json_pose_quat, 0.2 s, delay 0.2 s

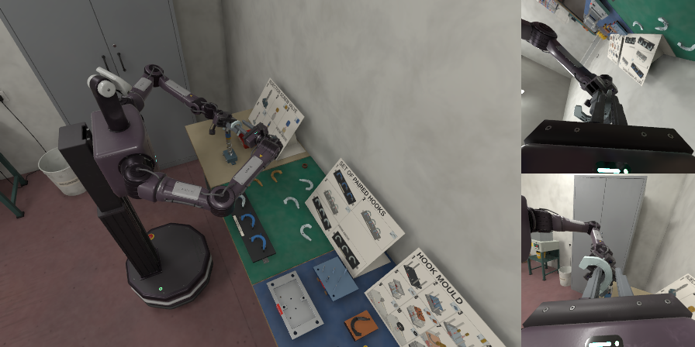R 541 -2 347, -34 94 0, 91 33 25, 26. L 524 13 308, 34 -94 0, 80 29 -53, 11. Base. Camera 205 -1024 1207, 26 62 -74, 92 -39 0
{"right": {"position": [0.541, -0.002, 0.347], "rotation": [0.521, -0.330, -0.626, -0.477], "gripper": 0.026}, "left": {"position": [0.524, 0.013, 0.308], "rotation": [0.446, 0.232, 0.668, -0.549], "gripper": 0.011}, "base": [0.000, 0.000, 0.000]}

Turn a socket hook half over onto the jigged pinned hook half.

{"right": {"rotation": [0.521, -0.329, -0.626, -0.478], "gripper": 0.000}, "left": {"position": [0.524, 0.013, 0.309], "gripper": 0.000}}
